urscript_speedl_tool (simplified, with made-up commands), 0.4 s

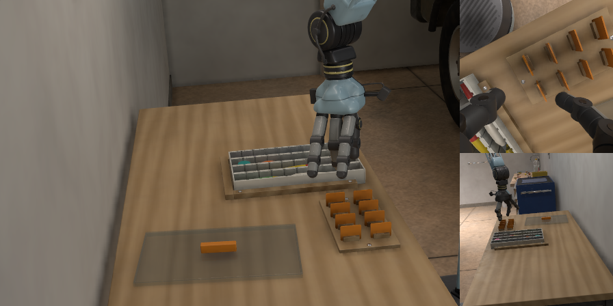R 204 606 1389, 6 99 -10, -43 -6 -90, 65, tips 0 -53 176, 30 124 157, 0 35 178, -30 124 157. Camera 723, -3 38 92, 100 7 0

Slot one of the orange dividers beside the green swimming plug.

speedl(in_tool([0.058, 0.130, -0.002, 0.00, -0.08, -0.71]), a=5)
rq_move(199)
set_thumb([0.000, 0.033, 0.000])
set_index([0.000, 0.000, 0.000])
set_middle([0.000, -0.027, 0.000])
set_ring([0.000, 0.000, 0.000])
